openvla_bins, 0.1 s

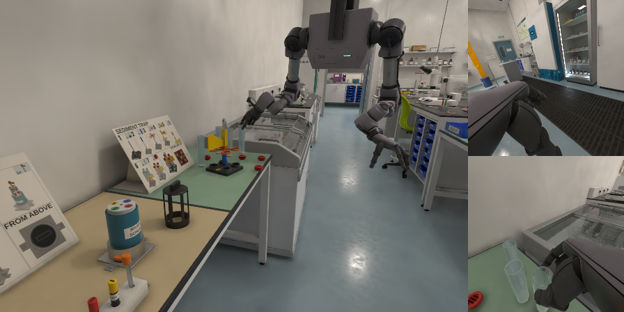R 49 -172 1615, -52 84 16, -10 -24 96, 21, tips 13 20 124, 22 68 125, 5 44 71, -11 40 63, -27 38 57. L 611 39 1090, -15 98 -16, -70 1 71, 96, tips 15 12 123, 26 -105 124, 5 -106 125, -16 -106 122, -40 -102 103. Base. Camera 1284, 0 -96 -29

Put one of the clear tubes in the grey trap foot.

123 122 116 128 121 126 15 128 128 128 128 128 128 128 128 128 128 128 128 128 128 128 128 128 128 128 128 128 255 128 128 128 128 128 128 128 128 128 128 128 128 128 128 128 128 128 128
